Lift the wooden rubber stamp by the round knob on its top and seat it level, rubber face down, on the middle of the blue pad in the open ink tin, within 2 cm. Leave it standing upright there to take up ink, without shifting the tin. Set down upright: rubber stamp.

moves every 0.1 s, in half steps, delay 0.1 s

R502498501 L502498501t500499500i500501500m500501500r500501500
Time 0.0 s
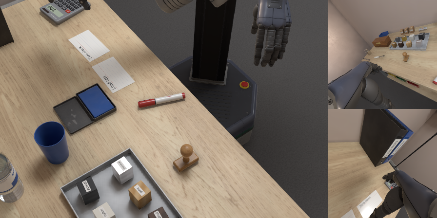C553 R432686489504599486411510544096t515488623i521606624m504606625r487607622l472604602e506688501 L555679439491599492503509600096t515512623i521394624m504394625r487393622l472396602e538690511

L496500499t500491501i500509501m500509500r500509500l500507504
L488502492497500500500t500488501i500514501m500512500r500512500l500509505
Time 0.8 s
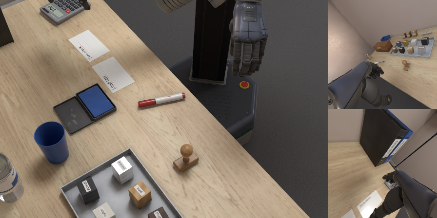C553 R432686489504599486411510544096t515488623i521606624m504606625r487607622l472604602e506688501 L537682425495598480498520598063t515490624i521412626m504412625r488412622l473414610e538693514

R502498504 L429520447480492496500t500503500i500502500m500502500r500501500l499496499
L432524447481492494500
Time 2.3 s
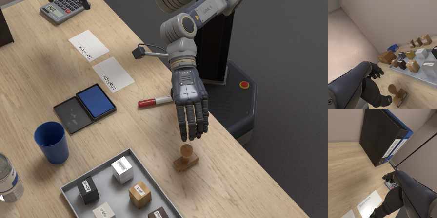C553 R432686489504599486411510544096t515488623i521606624m504606625r487607622l472604602e506688501 L510705396506588453488548587064t515493625i521414626m504414625r488413622l472411609e544695508

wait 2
L505496504e494494500
hold
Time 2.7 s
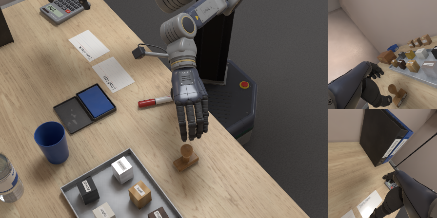C553 R432686489504599486411510544096t515488623i521606624m504606625r487607622l472604602e506688501 L511705396506588453488547587064t515493625i521414626m504414625r488413622l472411609e544695508

L503496503
hold
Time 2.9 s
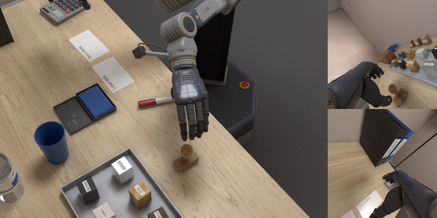C553 R432686489505599486411510544096t515488623i521606624m504606625r487607622l472604602e506688501 L511704396506588453488548587064t515493625i521414626m504414625r488413622l472411609e543695508

hold
L504508498t500496500i500504500m500505500r500505500l500504500
L504518493
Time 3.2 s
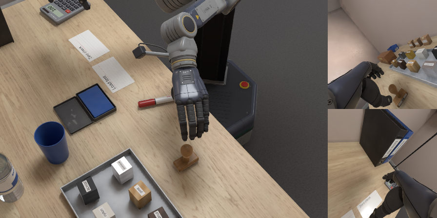C553 R432686489504599486411510544096t515488623i521606624m504606625r487607622l472604602e506688502 L511704396506588453488548587064t515493625i521414626m504414625r488413622l472411609e544695508

L505532485t500496500i500504500m500505500r500505500l500504500
L506542481t500496500i500505500m500505500r500505500l500504500
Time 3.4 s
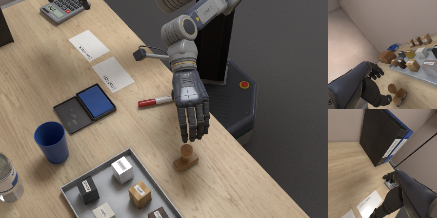C553 R432686489504599486411510544096t515488623i521606624m504606625r487607622l472604602e506688501 L511706395506588453488548587058t515490625i521417626m504417625r488417622l473415609e544695508

L506542481500500500500t500496500i500505500m500505500r500505500l500504500
L505534485t500496500i500505500m500505500r500505500l500504500
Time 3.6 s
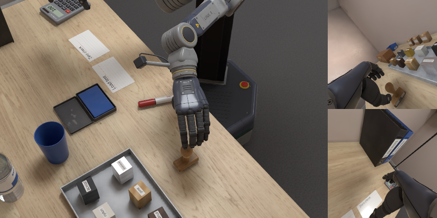C553 R432686489505599486411510544096t515488623i521606624m504606625r487607622l472604602e506688501 L511711392507588453488548587053t515488625i521420626m504420625r488420622l473417609e546695506

L505520491t500496500i500506500m500505500r500505500l500504500
L503512497t500496500i500506500m500505500r500505500l500504500
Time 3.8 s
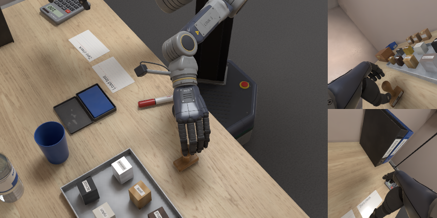C553 R432686489504599486411510544096t515488623i521606624m504606625r487607622l472604602e506688501 L511715390507588453488547587048t515486625i521423626m504424625r488423622l473420609e547694504

Lt500496500i500506500m500505500r500505500l500504500
Lt500495500i500506500m500505500r500505500l500504500
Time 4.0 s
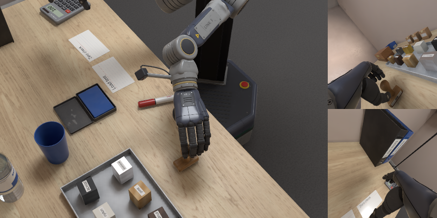C553 R432686489504599486411510544096t515488623i521606624m504606625r487607622l472604602e506688501 L511717389507588453488547587040t515482625i521428626m504428625r488427622l473423609e547694504

L503498503t500495500i500506500m500505500r500505500l500504500
Lt500495500i500506500m500505500r500505500l500504500
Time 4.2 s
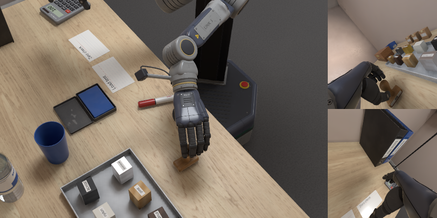C553 R432686489504599486411510544096t515488623i521606624m504606625r487607622l472604602e506688501 L511717389507588453488547587033t515480625i521432626m504431625r488430622l472426609e547694504

Lt500495500i500506500m500505500r500505500l500504500
Lt500495500i500507500m500505500r500505500l500505500
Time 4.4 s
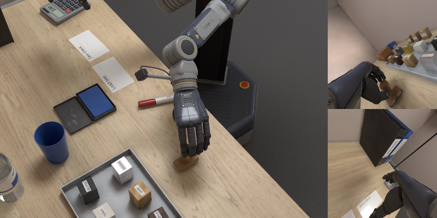C553 R432686489504599486411510544096t515488623i521606624m504606625r487607622l472604602e506688501 L511717389507588453488547587028t515477625i521435626m504434626r488434622l472428609e547694504

Lt500498499i500503499m500501499r500507500l500507500
Lt500490498i500506498m500502499l500509500
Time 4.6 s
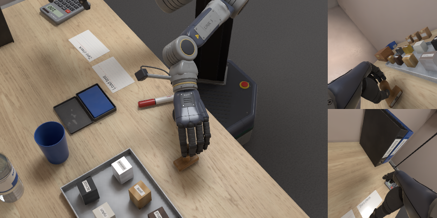C553 R432686489504599486411510544096t515488623i521606624m504606625r487607622l472604602e506688501 L511717389507588453488548587026t515477625i521436626m504435626r488436622l472431609e547694504

Lt501482495i499509496m500503498
Lt502478494i499511496m500505498
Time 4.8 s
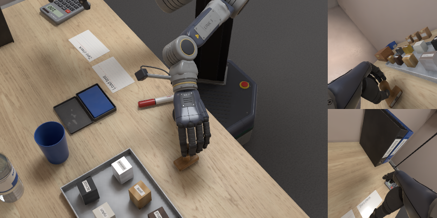C553 R432686489504599486411510544096t515488623i521606624m504606625r487607622l472604602e506688501 L511717389507588453488547587026t515477625i521437626m504435625r488440622l472436610e547694504

L503496503
L500486503i500512497m500507498r500501500l500501500
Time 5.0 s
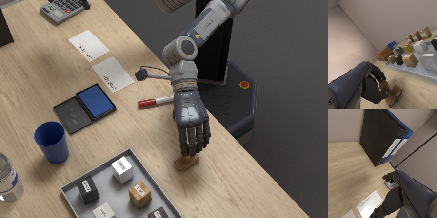C553 R432686489504599486411510544096t515488623i521606624m504606625r487607622l472604602e506688501 L511717389507588453488547587024t515474624i521437625m504435625r488441622l472439609e547694504

L498474506500502500500
L487460515500512500500i499512496
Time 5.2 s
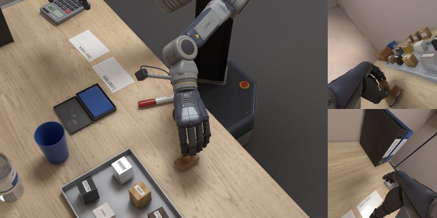C553 R432686489504599486411510544096t515488623i521606624m504606625r487607622l472604602e506688501 L511716389507588453488547587024t515474624i521437626m504435625r488441622l472440609e547694504

L474454528500522500500
L461462540500530500500
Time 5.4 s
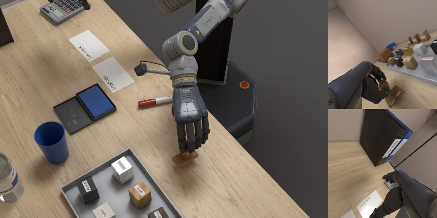C553 R432686489504599486411510544096t515488623i521606624m504606625r487607622l472604602e506688501 L510712391505588453491547588023t515474624i522438626m503435625r488442622l472440609e546694505

L454474545500534500500
L452484543500536500500
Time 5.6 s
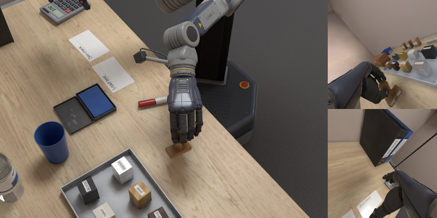C553 R432686489504599486411510544096t515488623i521606624m504606625r487607622l472604602e506688501 L503708396498588453504547588023t515474624i521438626m503435625r488442622l472440609e544697510

L454488542500536500500
L454492542500538500500e492510519
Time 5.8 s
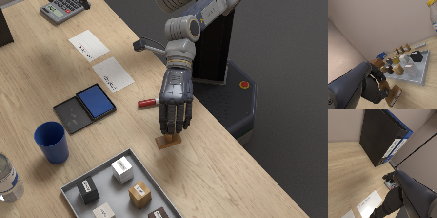C553 R432686489505599486411510544096t515488623i521606624m504606625r487607622l472604602e506688502 L499706399493588453514547587023t515474624i521438626m503435625r488442622l472440609e544698511

L458492540500538500500
L458494540500536500500
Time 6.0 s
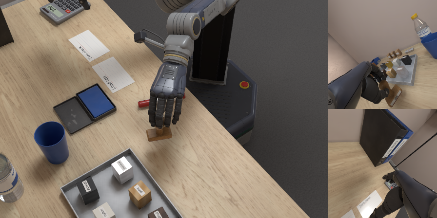C553 R432686489505599486411510544096t515488623i521606624m504606625r487607622l472604602e506688501 L492705405485588455529547583023t515474624i521438626m503435625r488442622l472440609e542700515

L457496537500536500500
L457496537500538500500
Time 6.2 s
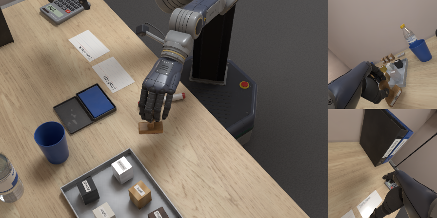C553 R432686489505599486411510544096t515488623i521606624m504606625r487607622l472604602e506688501 L488705408480588457538547580023t515474624i521438626m503435625r488442622l472440609e543701515

L460496537502538501500
L457498537502536501500
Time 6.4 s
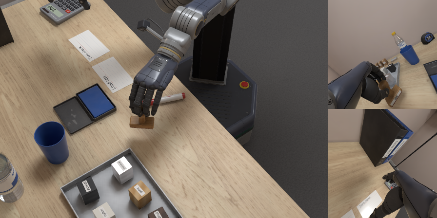C553 R432686489505599486411510544096t515488623i521606624m504606625r487607622l472604602e506688501 L483705412475588460549547573023t515474624i521438626m503435625r488442622l472440609e543701515

L457498537499536502500
L457498537499538502500
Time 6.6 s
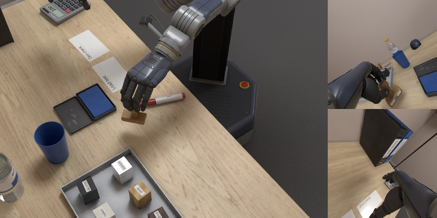C553 R432686489505599486411510544096t515488623i521606624m504606625r487607622l472604602e506688501 L477705417469588465559547566023t515474624i521438626m503435625r488442622l472440609e544701514

L456500539502538501500
L455500540502536501500
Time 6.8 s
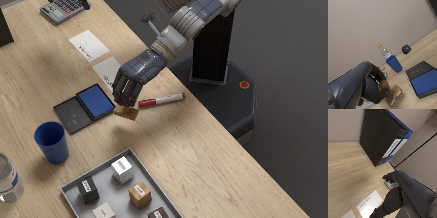C553 R432686489505599486411510544096t515488623i521606624m504606625r487607622l472604602e506688501 L471705422463588470570547554023t515474624i521438626m503435625r488442622l472440609e544700512

L452502541500536500500
L449502544500538500500
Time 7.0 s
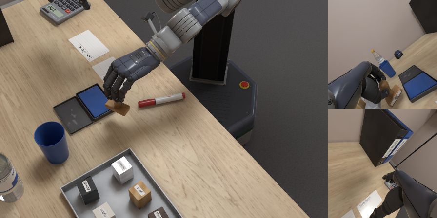C553 R432686489504599486411510544096t515488623i521606624m504606625r487607622l472604602e506688501 L466705425460588475575547547023t515474624i521438626m503435625r488442622l472440609e544699511

L448504545500536500500
L452510541500530500500
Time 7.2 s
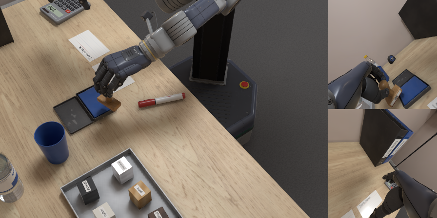C553 R432686489504599486411510544096t515488623i521606624m504606625r487607622l472604602e506688501 L459706431456588482582547532023t515474624i521438626m503435625r488442622l472440609e543694508

L460514534502524501500
L476516522502514501500
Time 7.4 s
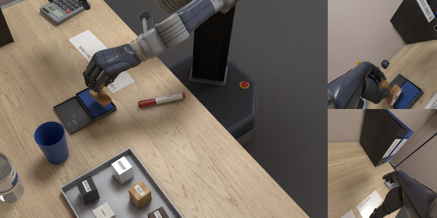C553 R432686489504599486411510544096t515488623i521606624m504606625r487607622l472604602e506688501 L454707435455588486585547525023t515474624i521438626m503435625r488442622l472440609e542692508

L491516513
L499510507
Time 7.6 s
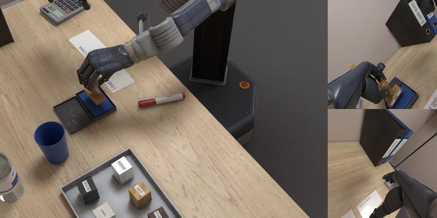C553 R432686489505599486411510544096t515488623i521606624m504606625r487607622l472604602e506688501 L451709437454588490586547520023t515474624i521438626m503435625r488442622l472440609e542690507

L502502504499500502500
hold
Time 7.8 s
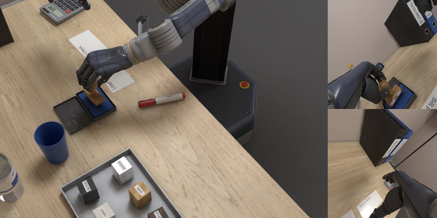C553 R432686489504599486411510544096t515488623i521606624m504606625r487607622l472604602e506688501 L450710438454588490586547520023t515474624i521438626m503435625r488442622l472440609e542690507

hold
hold
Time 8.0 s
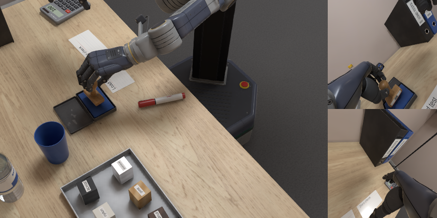C553 R432686489505599486411510544096t515488623i521606624m504606625r487607622l472604602e506688501 L450710438454588489586547520023t515474624i521438626m503435625r488442622l472440609e542690507

L504502501500500497500
L504506501t501481494m501507497
L503508503500500497500
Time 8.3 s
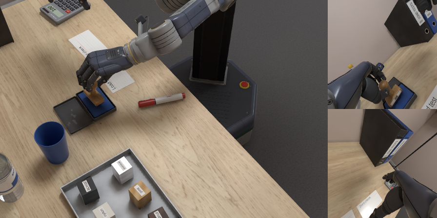C553 R432686489505599486411510544096t515488623i521606624m504606625r487607622l472604602e506688501 L450711438455589489586546520023t515474624i521438626m503435625r488442622l472440609e542690507

L503510503498500496500
L503508503
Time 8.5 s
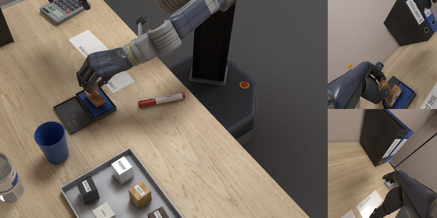C553 R432686489505599486411510544096t515488623i521606624m504606625r487607622l472604602e506688501 L450712438456589489587546520023t515474624i521438625m504435625r488442622l472440609e542690507

L503504503
L503504503
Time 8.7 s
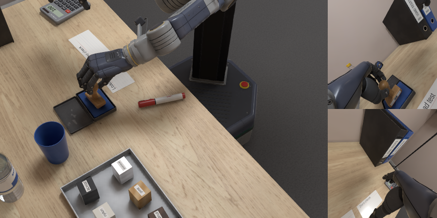C553 R432686489505599486411510544096t515488623i521606624m504606625r487607622l472604602e506688501 L450713438457589489587545519023t515474624i521438625m504435625r488442622l472440609e542690507

hold
hold
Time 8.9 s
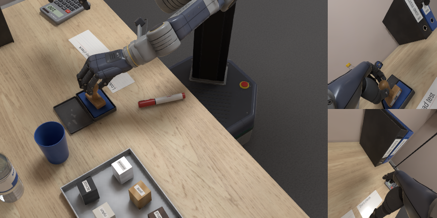C553 R432686489505599486411510544096t515488623i521606624m504606625r487607622l472604602e506688501 L450714438457589489587545519023t515474624i521438625m504435625r488442622l472440609e542690507

Lt501482496
L503498503t500491498i500505499m500503499
L503496503t500500499i500499500m500499500
Lt500501500i500498500m500498500r500498500l500498500
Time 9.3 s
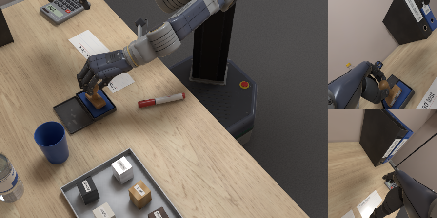C553 R432686489505599486411510544096t515488623i521606624m504606625r487607622l472604602e506688501 L450714438457589489587545519024t515475624i521438625m504435625r488442622l472440609e542690507

Lt500502500i500497500m500497500r500496500l500496500
Lt500503500i500496500m500497500r500495500l500495500
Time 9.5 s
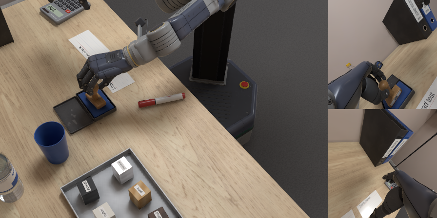C553 R432686489505599486411510544096t515488623i521606624m504606625r487607622l472604602e506688501 L450714438457589489587545519027t515476624i521436626m504434625r488442622l472440609e542690507

L503496503t500507500i500489500m500492500r500487500l501490500
L505494504t500515500i500482500m500485500r500482500l499480501
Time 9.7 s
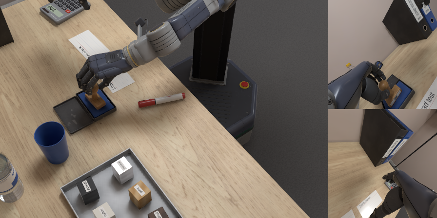C553 R432686489505599486411510544096t515488623i521606624m504606625r487607622l472604602e506688501 L450714438457589489587545519032t515478624i521433626m504431625r488437622l472435610e542690507

L507488504t500521500i500477500m500479500r500477501l498474499
L510482503t500514500m500484500r500483501l500481497
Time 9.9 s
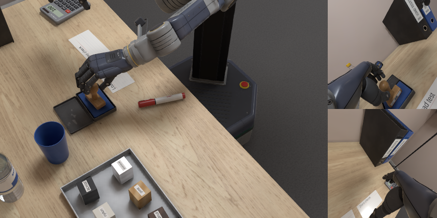C553 R432686489505599486411510544096t515488623i521606624m504606625r487607622l472604602e506688501 L450713438457589489587545519046t515484624i521424626m503424625r488428622l472426610e542690507

L515474505t500507500r500487499l502491497
L520466504l501496499
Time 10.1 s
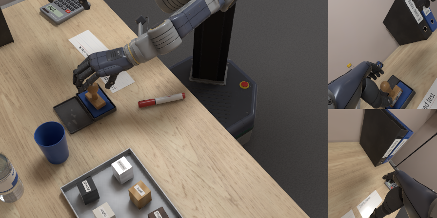C553 R432686489505599486411510544096t515488623i521606624m504606625r487607622l472604602e506688501 L451712438457589489587545519072t515497624i521410626m503411625r488414623l471409609e542691507

L524458502e496494502
L530450499r500499500e497490497
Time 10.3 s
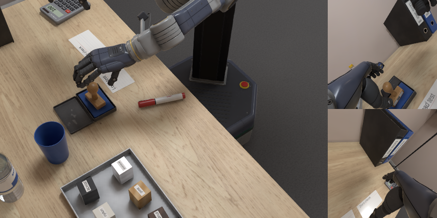C553 R432686489505599486411510544096t515488623i521606624m504606625r487607622l472604602e506688501 L453708438457589489587545519076t515499624i521408626m503408625r488408622l473409608e542692508

L534444495l500499500
L540444490
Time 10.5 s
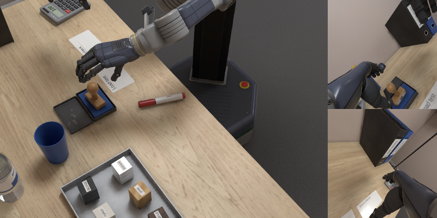C553 R432686489505599486411510544096t515488623i521606624m504606625r487607622l472604602e506688502 L457701438457589489587545519076t515499624i521408626m503408625r488407621l472406607e542691507

L541448485
L532462488
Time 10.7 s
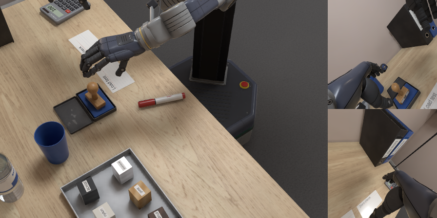C553 R432686489505599486411510544096t515488623i521606624m504606625r487607622l472604602e506688502 L461695436457589488587545519076t515499624i521408626m503408625r488407622l472406608e542689506

L522476493
L513488498
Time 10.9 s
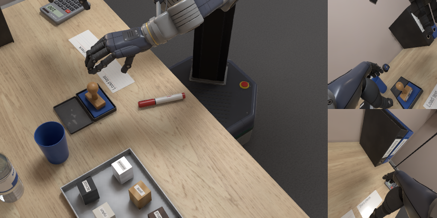C553 R432686489504599486411510544096t515488623i521606624m504606625r487607622l472604602e506688502 L464692435457589488587545519076t515499624i521408626m503408625r488407622l472407608e543689505

hold
hold
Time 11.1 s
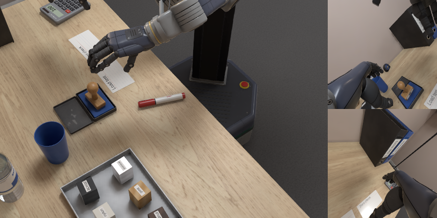C553 R432686489505599486411510544096t515488623i521606624m504606625r487607622l472604602e506688502 L465691434457589489587545519076t515499624i521408626m503408625r488407622l472407608e543688504

hold
hold
